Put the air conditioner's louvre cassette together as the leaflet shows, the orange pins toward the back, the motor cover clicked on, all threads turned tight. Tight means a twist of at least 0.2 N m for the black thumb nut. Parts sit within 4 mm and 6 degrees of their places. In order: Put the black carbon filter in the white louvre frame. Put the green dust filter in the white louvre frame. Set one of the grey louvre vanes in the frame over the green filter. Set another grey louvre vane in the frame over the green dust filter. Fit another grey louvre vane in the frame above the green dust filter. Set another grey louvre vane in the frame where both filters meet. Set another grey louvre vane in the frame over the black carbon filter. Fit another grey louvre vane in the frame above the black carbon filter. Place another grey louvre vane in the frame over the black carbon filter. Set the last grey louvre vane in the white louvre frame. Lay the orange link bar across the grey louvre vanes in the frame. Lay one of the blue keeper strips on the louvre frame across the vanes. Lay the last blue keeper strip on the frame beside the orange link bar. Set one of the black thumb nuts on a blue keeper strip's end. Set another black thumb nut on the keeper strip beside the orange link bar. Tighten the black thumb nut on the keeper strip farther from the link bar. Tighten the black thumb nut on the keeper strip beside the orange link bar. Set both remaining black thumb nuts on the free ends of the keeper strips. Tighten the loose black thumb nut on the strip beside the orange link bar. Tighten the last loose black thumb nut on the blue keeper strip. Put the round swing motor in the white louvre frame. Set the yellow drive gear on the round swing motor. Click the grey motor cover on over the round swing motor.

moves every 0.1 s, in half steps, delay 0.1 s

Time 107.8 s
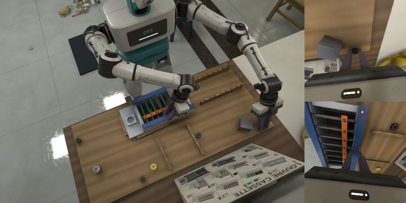C564 R505731348473596489539501408023e451652370 L622746335517591462592500540026e590684433

hold
hold
R500488500 L500490500
R500470500 L500470500
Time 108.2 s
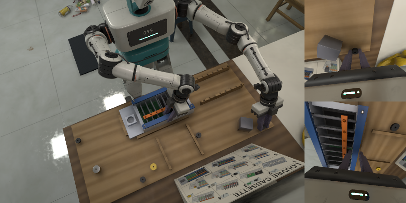C564 R505732348472596489539501408032e451652370 L622746335517591462592500540026e590684433

R490462477496508494500 L487448507500504500500
R474468438491522485500 L465432520502512500500
R461478405485536479512 L437434534502522500500
R454490390482548473500 L411448546500530502500e541478567
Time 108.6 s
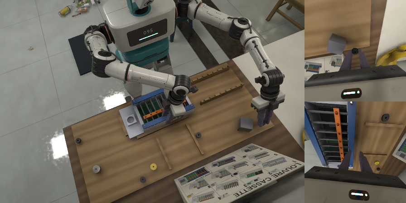C564 R501724339478597488528494404032e446649369 L617734338515591462594499534026e592680436

R454498384480556467500 L398462557500534502500
R454502382483560463500 L391470561502538502500
R454506382485564459500 L388476558502542502500
R454508382487564457500 L386480558502546502500
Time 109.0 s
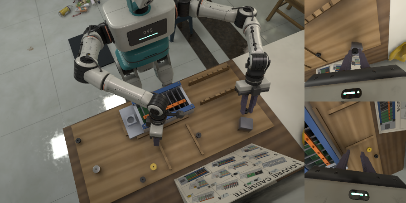C564 R491724314497598480482480404044e430650364 L595726350505591459600499509026e601677451

R454512382491562457500 L385484562502548502500
R454516384495558458500 L385486562502548502500e510496531
R456524389497552460500 L387488562502548502500e506492523
R459532397498542466500 L385488562504548502500
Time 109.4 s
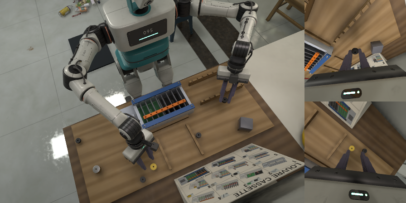C564 R480727289517595472435489424044e417657360 L570722364490591459597499474026e604677459

R469540424500530476500 L385490562502546502500
R487548461499516488500 L385494562502546502500
R499536488498504496500 L387496564502544502500
R502516498 L387496564502540502500e495494484
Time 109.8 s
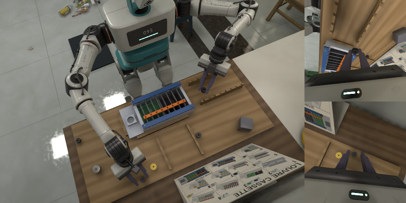C564 R475736275525591468421500438044e415667358 L546720378478591466582499443026e604676461

L391500563502536502500e492488477
L396504559502530502500e490496469
L419514546502522502500e490500471
L452526527500514502500e493506483
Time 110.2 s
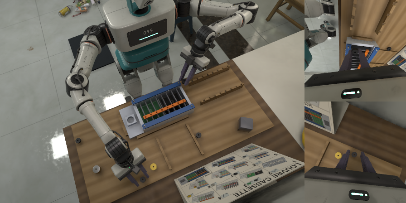C564 R475737275525591468421500438044e415668358 L524720391470591473566499425026e602675456

L477524512e498514494
Le500512498
L500502500
hold
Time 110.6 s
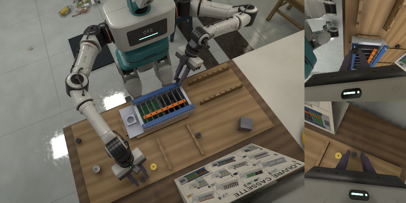C564 R475737275525591468422500438044e415667358 L519724394468591474563500422026e602677453

hold
hold
R502510500 L500506502
R504522500 L502510502
R504532500 L502514502
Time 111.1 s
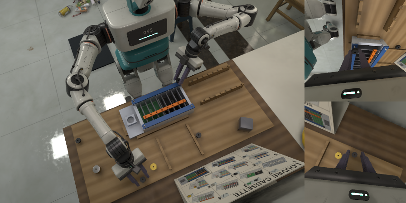C564 R475739275525591468422500438044e415668358 L519725394468591474563500422026e602677453

R500534500 L500516500
R500530500 L500514500
R500520500 L500508500
R500510502 L500504500
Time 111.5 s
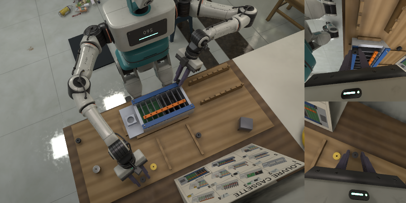C564 R475745275525591468422500438044e415671357 L519728394468591474563500422026e602679454

R500504500
hold
R500500500500500500476
hold
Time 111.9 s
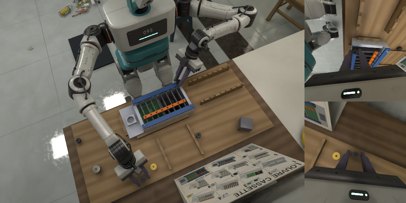C564 R475746275525591468422500438044e415672357 L519728394468591474563500422026e602679454

hold
hold
hold
hold
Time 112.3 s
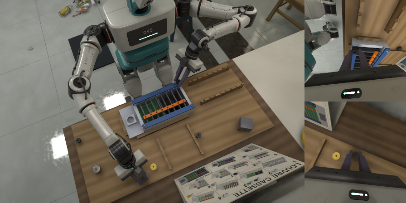C564 R475746275525591468422500438024e415672357 L519728394468591474563500422026e602679454

hold
hold
L500502500500500500510
L500502500500500500509
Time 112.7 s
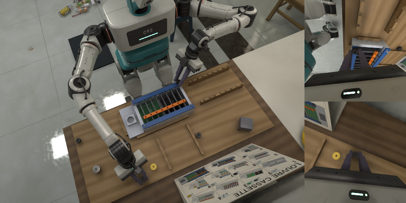C564 R475746275525591468422500438025e415672357 L519728394468591474563500422026e602679454

hold
hold
R500488502 L500490500
R500470502 L500472500
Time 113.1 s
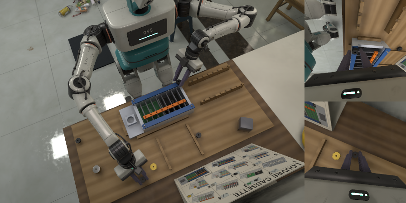C564 R475746275525591468422500438025e415672357 L519728394468591474563500422035e602679454

R501448518 L500466500508484501500
R501430544e463442513 L502476500520456503500e489470479
R501426570e448432522 L502486502530434506509e490468473
R501436592e440436528 L502490504533420508500e484470473
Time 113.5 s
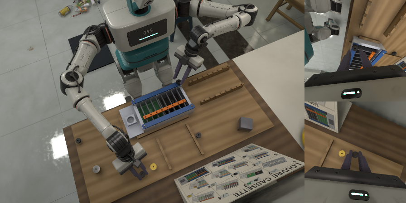C564 R476733282525591467421499438025e411664359 L520722394472593476578508438035e601675452

R505448607502500500500 L502492502532414506500
R504460615 L504494502530412504500
R504468619 L504492500528412502500
R504474621 L502492502528410502500
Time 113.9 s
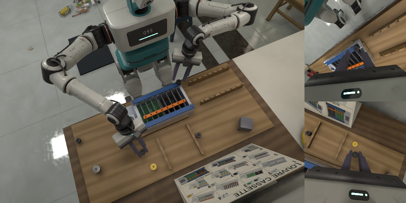C564 R477723305525591467421499438025e398652366 L520720395481597484598520501044e597668446

R504484619e468468528 L502492502524410500500e478464476
R502494612e476472524 L502492500522410498500e475460478
R502508590 L502492500520410495500
R502526552 L502492500519408493500
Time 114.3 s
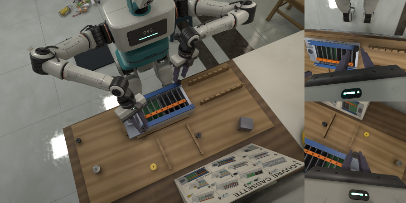C564 R477719330525591467421500438025e390645372 L521719395490599492575513565044e592661440

R502528522 L500492500515410493500
R501516508 L500492500513416491500
L498500500509438493500
L498516500504466496500
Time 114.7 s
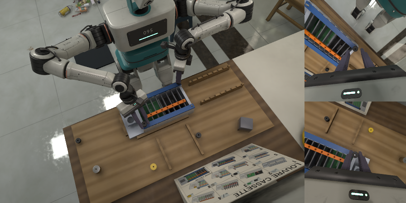C564 R478724335525591468421500438025e389645372 L521717395499600500521501598044e586654435

L500522500500486498500
L500514500
Le500496502
L500500500
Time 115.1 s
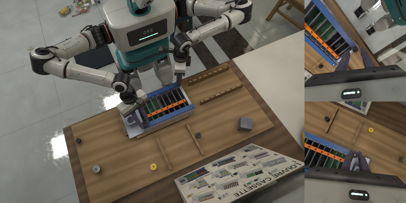C564 R478724335525591468421500438025e389645372 L521720395501600500510500599044e585654434

hold
R500502498 L500504500
R498508498 L500514500500502502500
R498514500e496516494 L500526500
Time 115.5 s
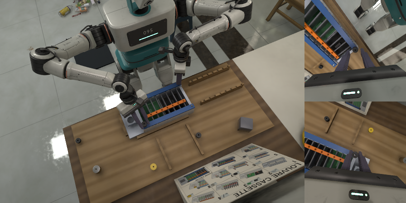C564 R478724334525591468421500438025e389645372 L521721395500600500511500599044e585654434

R500518500e497522490 L500534500
R500518500e499516492 L498532500
R498516500e500508496 L500526500
R498518500e502508496 L500518500
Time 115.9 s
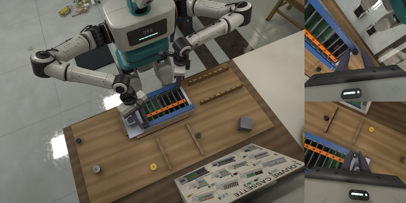C564 R478727335525591468422500438025e389648371 L520728395500600500511500599044e585657433

hold
L500500500
hold
L500500498500500500476
hold
L500500500
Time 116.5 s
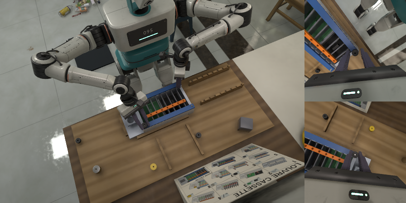C564 R478728335525591468421500438025e389649370 L520729395500600500511500599044e586658433

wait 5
R500500500
hold
hold
hold
R500500500500500500511
hold
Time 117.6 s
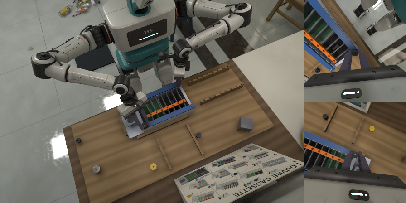C564 R478728335525591468421500438025e389649370 L520729395500600500511500599026e586658433

hold
hold
R500494500
R500476500
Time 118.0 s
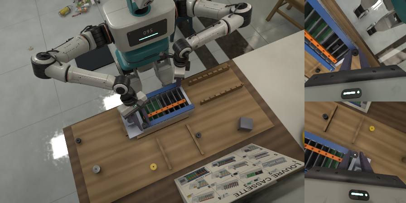C564 R478728335525591468421500438036e389649370 L520729395500600500511500599026e586658433

R500466498498490504500
R500476500495462518500
R498490502490434527509
R500494502490420531500
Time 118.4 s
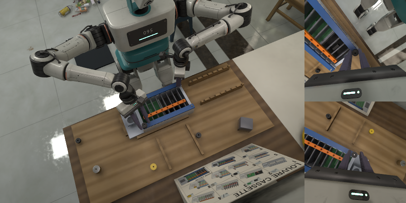C564 R477723334524592469430494429036e389647371 L520729395500600500511500599026e586658433

R498494502490414533500e516496495
R500494502490410531500
R498494502492410530500
R498494502494410530500
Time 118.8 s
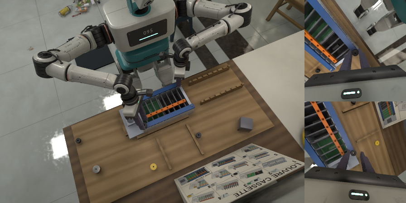C564 R477721335519595476489477403044e392647370 L520729395500600500511500599026e586658433

R500494502494408528500e519502491
R500494502494408524500
R498496502496408522500
R498494502498406522500e521504491
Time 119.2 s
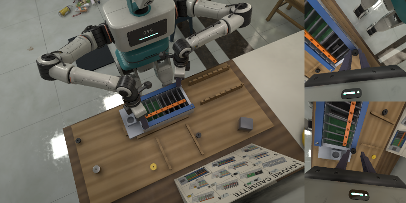C564 R477720335513598483557478421045e396649367 L520729395500600500511500599026e586658433

R500494502500406522500
R500494500501406518500
R500496500503406516500
R500494500505406514500e523504494
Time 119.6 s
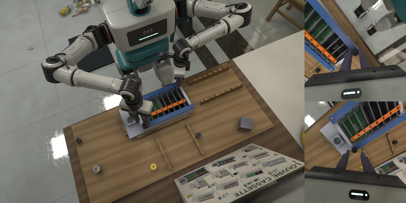C564 R477719336507599491597491478045e400650365 L520729395500600500511500599026e586658433

R500492500505408512500
R500492500505414510500
R500500500505428508500
R502516500504456504500
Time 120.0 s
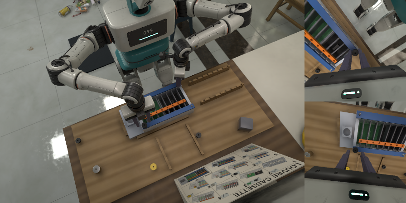C564 R477717336502600498590499544045e405652363 L520729395500600500511500599026e586658433

R500522498500482502500
R500514500
R500504500500500500500
hold
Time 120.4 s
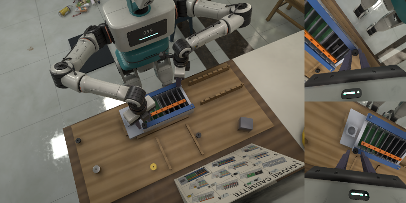C564 R477720336500600500578501562045e407654362 L520729395500600500511500599026e586658433

R500500500
R500504502
R500512502
R500524500
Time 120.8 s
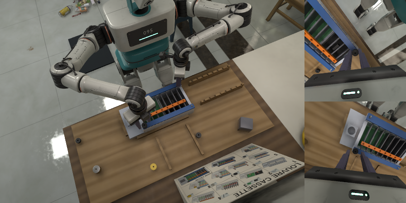C564 R477721336500600500579500562045e407655362 L520729395500600500511500599026e586658433

R500532500
R500534500
R500526500
R500518500
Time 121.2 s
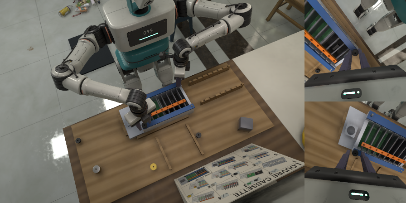C564 R477727336500600500579500562045e406657361 L520729395500600500511500599026e586658433

hold
hold
R500500500500500498476
Re500494502
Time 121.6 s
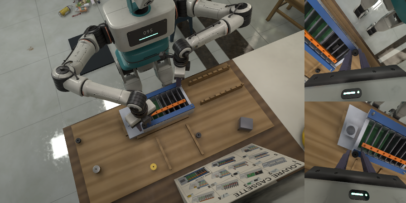C564 R477729336500600500579500562045e406658361 L520729395500600500511500599026e586658433

R500500500500500500500
hold
hold
hold
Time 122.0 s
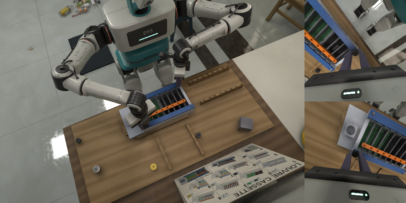C564 R477729336500600500579500562025e406657361 L520729395500600500511500599026e586658433

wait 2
R500500500500546500500 L500500500500546500500
R500500500500592500500 L500500500500592500500
R500500500500608500500e504484504 L500500500500610500500
R500500500500610500500 L500500500500610500500
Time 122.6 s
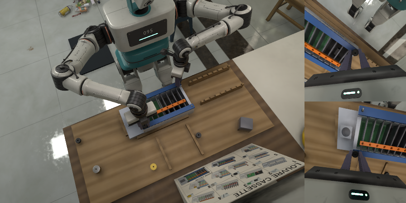C564 R477729336500600500595500532025e406657362 L520729395500600500544500590026e586660433

R500500500500610500500 L502500500500610500500e502512498
R500500500500610500500 L502500500500612500500
R500500500500610500500e506480506 L500500500500612500500
R500500500500610500500 L500500500500610500500
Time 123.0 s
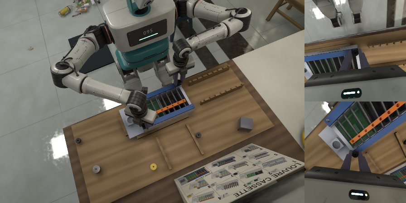C564 R477729336500600500588500452025e407654363 L520729395500600500596500528026e586664432

R500500500500610500500 L500500500500610502500
R500500500500610500500 L500500500500612500500e502512498
R502500500500610500500 L500500500500612500500
R502500500500610500500e507480509 L500500500500610500500
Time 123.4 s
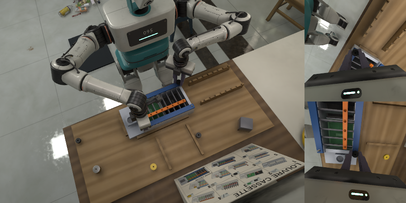C564 R477729336500600500524500403025e408650364 L521729395500600500585500447026e587667431

R502500500500610500500 L500500500500610500500
R502500500500610500500 L500500500500612500500
R502500500500610500500 L500500500500612500500e500510498
R502500500500610500500e502496502 L500500500500610500500
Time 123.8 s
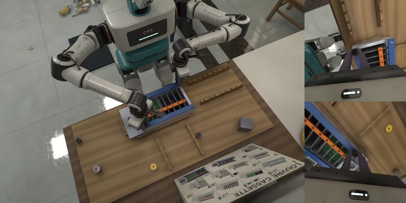C564 R477729336500600500444500417025e410646365 L521729395500600500518500402026e587671430

R502500500500610500500e496506498 L500500500502610500500
R500500500500610500500 L498500500502612500500
R500500500500610500500e500498502 L498500500500612502500
R500500500500610500500e496506498 L498500500500610502500
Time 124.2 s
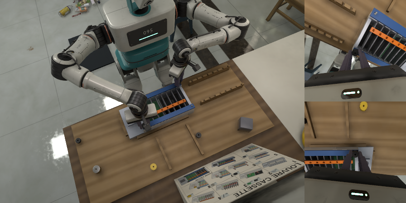C564 R477729336500600500401500485025e410645366 L521729395500600500439500421026e586673430

R500500500500610500500 L500500500500610500500
R500500500500610500500e498502500 L500500500500612500500e500506498
R500500500500610500500 L500500500500612500500
R500500500500610500500 L500500500500610500500
